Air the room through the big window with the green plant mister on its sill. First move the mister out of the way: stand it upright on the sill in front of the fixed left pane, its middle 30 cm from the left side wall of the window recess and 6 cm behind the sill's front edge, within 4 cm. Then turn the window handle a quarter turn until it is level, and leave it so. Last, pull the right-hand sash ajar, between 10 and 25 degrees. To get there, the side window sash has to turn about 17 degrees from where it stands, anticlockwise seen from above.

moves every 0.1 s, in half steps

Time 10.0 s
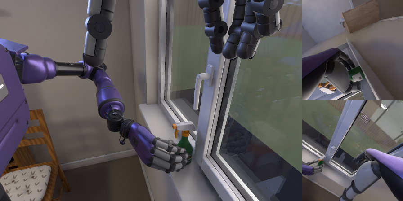C528 R505513316500600500596500527168t526481716i537682718m507683719r478684713l451681680e473475189 L530647393596525510490500599074t527468717i537368719m507368719r478367713l452364691e404589523

L517504499
L508502501
L500500500
hold
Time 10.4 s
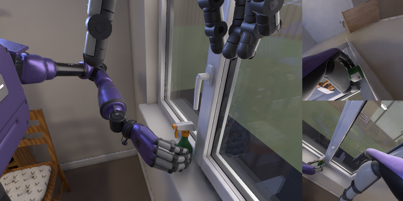C528 R505513316500600500596500527168t526481716i537682718m507683719r478684713l451681680e473475189 L532648393596525509491500600074t527468717i537368719m507368719r478367713l452364691e404590522

hold
Lt500496500i500504500m500504500r500505500l500503500
Lt500495500i500505500m500505500l500504500
Li500505500m500505500r500505500l500504500
Lt499497500i500505500m500505500r500505500l500504500
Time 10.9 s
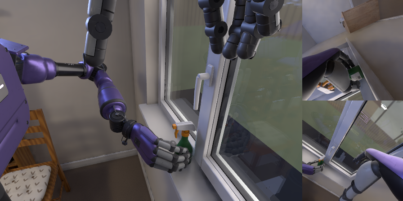C528 R505513316500600500596500527168t526481716i537682718m507683719r478684713l451681680e473475189 L532648393596525509491500600066t527464717i536372719m507372719r478372713l452367691e404590522

Lt499497500i500505500m500505500r500505500l500504500
Li500505500m500505500r500505500l500504500
Lt500497500i500505500m500505500r500505500l500504500
Lt500497500i500505500m500505500r500505500l500505500
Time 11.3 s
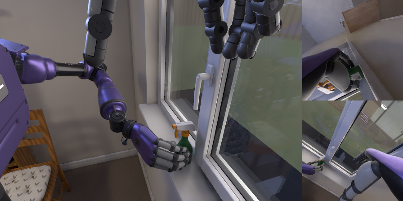C528 R505513316500600500596500527168t526481716i537682718m507683719r478684713l451681680e473475189 L532648393596525509491500600055t526461717i536379719m507379719r478379713l452373691e404590522

Lt500496500i500505500m500505500r500505500l500505500
Lt500496500i501500500m499500500r500505500l500505500
Lt500496500i500498500r500505500l500505500
Li500504499m500502499r500504500l500507500
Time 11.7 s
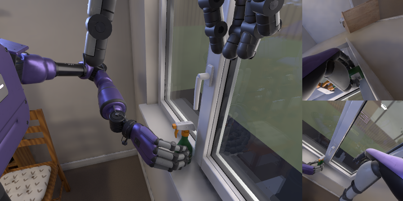C528 R505513316500600500596500527168t526481716i537682718m507683719r478684713l451681680e473475189 L532648393596525509491500600050t526457718i537380720m507381719r478385713l452379691e404590522

Lt501487497i499510498m500506498
Lt502478495i500514497m501508498r500504499
Lt502475494i500513497r500505499
Lt502475494i500514497m500507499l500501500
L498498499i499514497m500507498
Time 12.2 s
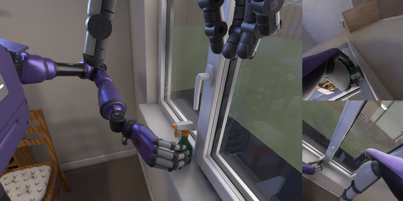C528 R505513316500600500596500527168t526481716i537682718m507683719r478684713l451681680e473475189 L532648393597525509491500600046t527455717i537383719m507384719r478386713l452385691e404590522

L498492499
L498486499
L499480497
L497476497e518480496
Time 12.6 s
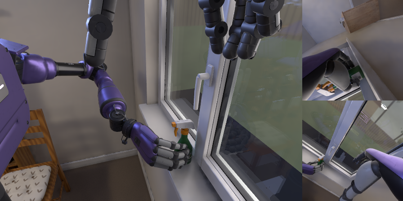C528 R505513316500600500596500527168t526481716i537682718m507683719r478684713l451681680e473475189 L532646393596525509491500600045t529455717i537383720m507385719r478388713l452385691e404589522

L496476499e516480497
L496480499t498475493r500504499e512490496
L498488499e513494494
Le511500493
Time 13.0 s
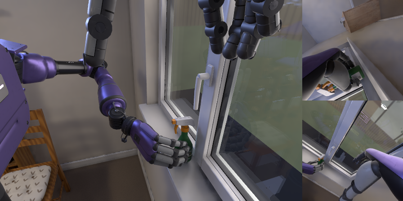C528 R505513316500600500596500527168t526481716i537682718m507683719r478684713l451681680e473475189 L532643393596525509491500600045t529455717i537383720m507385719r478388713l452385691e406585523

hold
hold
L496494499
hold
L496494499t497475494i500515496
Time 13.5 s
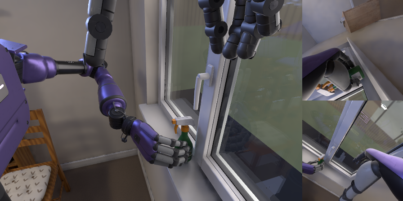C528 R505513316500600500596500527168t526481716i537682718m507683719r478684713l451681680e473475189 L532643393596525509491500600045t529455717i537383720m507385719r478388713l452385691e405585523

hold
hold
hold
L485492506
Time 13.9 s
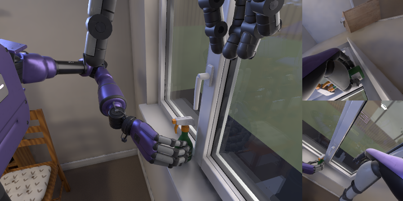C528 R505513316500600500596500527168t526481716i537682718m507683719r478684713l451681680e473475189 L532643393596525509491500600045t528456717i537384719m507385719r478388713l452385691e405585523

L473490512
L462488525
L456488538500498500500
L454490556500496500500t496475493
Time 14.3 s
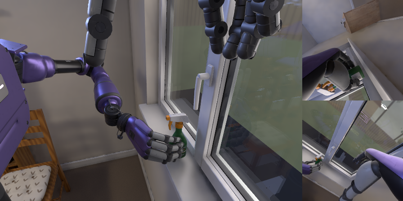C528 R505513316500600500596500527168t526481716i537682718m507683719r478684713l451681680e473475189 L525641398596525509491500600045t528456717i537384719m507385719r478388713l452385691e397583528

L453492571501494498500
L458494587503494499500e417484533
L465496598503492499500e416478531
L479498607501490498500e420482524
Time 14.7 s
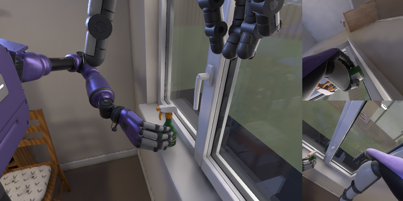C528 R505513316500600500596500527168t526481716i537682718m507683719r478684713l451681680e473475189 L517640413596525512488500599045t527456717i537384719m507385719r478388713l452385691e376580536

L485500607500490500500
L481502606502490501500
L476500604503490499500
L474504595501490498500
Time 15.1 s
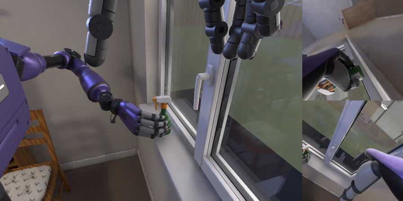C528 R505513316500600500596500527168t526481716i537682718m507683719r478684713l451681680e473475189 L512640439595525517483500599045t527456717i537384719m507385719r478388713l452385691e354575540

L479506586
L489512570503494499500e477496501
L496518556503494499500
L501520536
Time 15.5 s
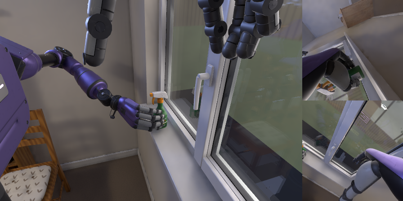C528 R505512316500600500596500527168t526481716i537682718m507683719r478684713l451681680e473475189 L509643455595525519481500598045t527456717i537384719m507385719r478388713l452385691e342573540

L497522520
L499516510
L499512504
L497506501
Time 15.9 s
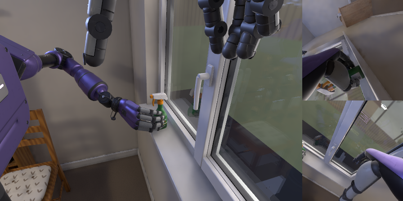C528 R505513316500600500596500527168t526481716i537682718m507683719r478684713l451681680e473475189 L509647458595524520480500598045t527456717i537384719m507385719r478388713l452385691e342575540

hold
Lt496475494r501505498
hold
L498500499t497481496i499510498m500505499r501504499
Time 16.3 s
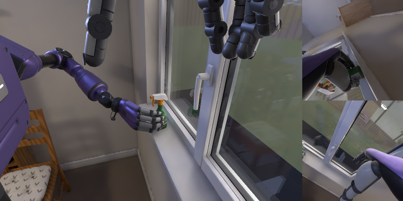C528 R505513316500600500596500527168t526481716i537682718m507683719r478684713l451681680e473475189 L509648458595525520479500598045t526456717i537384719m507385719r478387713l452385691e342575540

Lt499493499i500503500m500502500r500502500
Lt501500500i500499500m500499500r500499500l500499500
Lt501501500i500497500m500498500r500498500l500497500
Lt500502500i500496500m500496500r500497500l500496500
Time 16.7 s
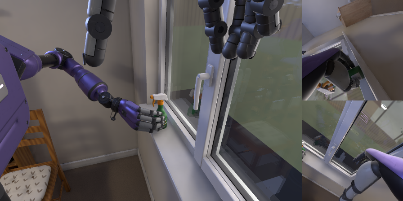C528 R505513316500600500596500527168t526481716i537682718m507683719r478684713l451681680e473475189 L509648458595525520479500598050t526458718i537382720m507383719r478385714l452383691e342575540

Lt500504500i500496500m500496500r500496500l500495500
Lt500507500i500493500m500492500r500487499l500486500
Lt500504500r500489499l500488500
Lt500501500
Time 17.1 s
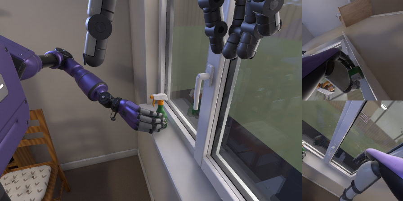C528 R505513316500600500596500527168t526481716i537682718m507683719r478684713l451681680e473475189 L509648458595525520479500598063t526464718i537374720m507375719r478373713l452370691e342575540

hold
L494498500t500502500i500497500m500497500r500497500l500497500
L482494496t500505500i500494500m500494500r500494500l500494500
L467488493m500494500
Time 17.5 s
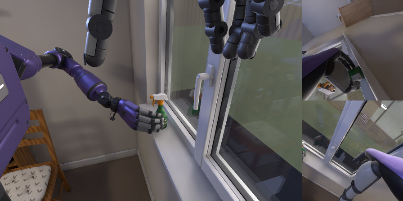C528 R505513316500600500596500527168t526481716i537682718m507683719r478684713l451681680e473475189 L507647457595525520479500598071t526467718i537370720m507370719r478368713l452365691e341574540

L447484488
L434482484t500494500i500506500m500505500r500505500l500503500
L430472470499502496500t500486500i500513500m500512500r500512500l500511500
L437460456501506492500i500513500m500512500r500512500l500511500
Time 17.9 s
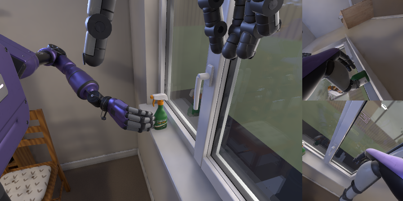C528 R505512316500600500596500527168t526481716i537682718m507683719r478684713l451681680e473475189 L495643454595524520480501598060t526461718i537375720m507374719r478373713l452369691e332569540

L462450439500510487500t500489500i500512500m500512500r500512500l500511500
L491444427499512483500t500497500i500506500m500505500r500505500l500505500
L514440422498514480500t500497500i500504500m500505500r500505500l500505500e559536501
L526440422498514482500t500501500m500501500r500503500l500505500e571538501
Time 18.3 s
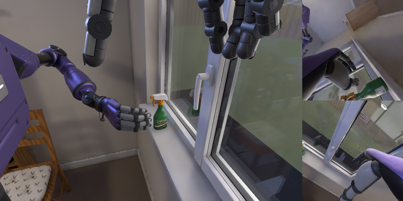C528 R505513316500600500596500527168t526481716i537682718m507683719r478684713l451681680e473475189 L493629436599511511489503599039t526452718i537387720m507386719r478385713l452380691e333571540

L538438426499514483500t500495499i500504499m500502499
L542440426501514485500t500497500i500501500m500501500
L548438427500512487500t500495499i500502499m500502500
L549436430500510487500t501491498i499504499m500503499
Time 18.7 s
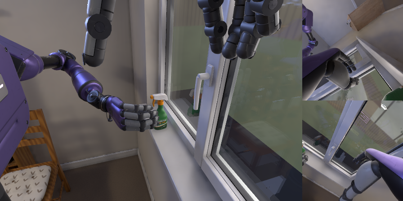C528 R505513316500600500596500527168t526481716i537682718m507683719r478684713l451681680e473474189 L503616421600501503497503600033t527447717i537390719m507387719r478386713l452383691e348578540

L547434429499510489500t500501500i500498500m500501500e601524488
L545430429499508489500i500497501m500499500e606514487
L543426428499506489500e606506485
L538426426501506492500e608496479
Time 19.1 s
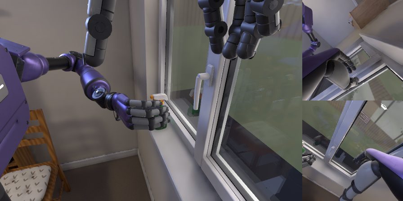C528 R505512316500600499596500527168t526481716i537682718m507683719r478684713l451681680e473475189 L514601406600494500500503600035t526449717i537387720m507387719r478386713l452383691e368579537

L533422427501504490500e606488479
L527422427501504490500
L525422426503504492500
L523422425503504492500
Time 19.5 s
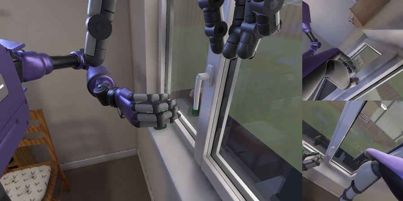C528 R505513316500600499596500527168t526481716i537682718m507683719r478684713l451681680e473474189 L520587393599489499501501600035t526449717i537387720m507387719r478386713l452383691e390574533

L524426430501502492500e594472466
L526436441501502492500e582476464
L536454463e556488472
L544472483e537500479
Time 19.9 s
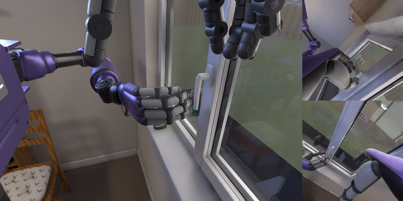C528 R505513316500600499596500527168t526481716i537682718m507683719r478684713l451681680e473474189 L527575381599485499500499600035t526449717i537387720m507387719r478386713l452383691e407566526

L542484495e521508488
L532490498e514512490
L524490498e511514491
L520492498e511514493
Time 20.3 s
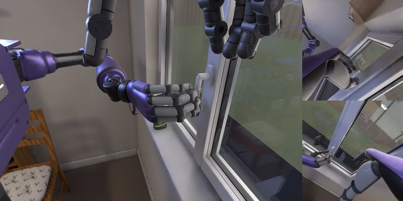C528 R505513316500600500596500527168t526481716i537682718m507683719r478684713l451681680e473474189 L536572381599484498502499600035t526449717i537387720m507387719r478386713l452383691e411566524

L509496499e508512494
Le506510494
hold
Lt500497500i500505499m500504500r500504500l500505500
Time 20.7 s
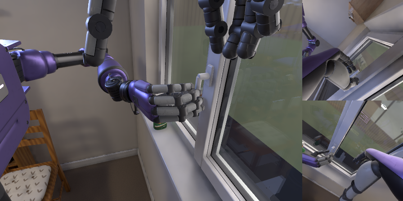C528 R505512316500600500596500527168t526481716i537682718m507683719r478684713l451681680e473475189 L537572381599484498502500600035t526449717i537388720m507387719r478386713l452383691e411566524

Lt500496500i500506499r500505500l500506500
Li500505500m500504500r500505500l500506500
Lt500497500i500503500m500504500r500505500l500506500
Lt500497500i500503500m500504500r500505500l500506500
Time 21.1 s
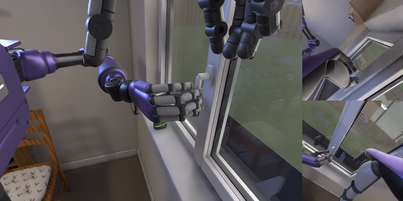C528 R505513316500600500596500527168t526481716i537682718m507683719r478684713l451681680e473475189 L537572381599484498502500600025t527444717i537394719m507393719r478394713l452392691e411566524

Lt500497500i500504500m500504500r500505500l500506500
Lt499497500i500504500m500504500r500505500l500506500
Lt499497500i500504500m500504500r500505500l500506500
Lt500496500i500504500m500505500r500505500l500506500
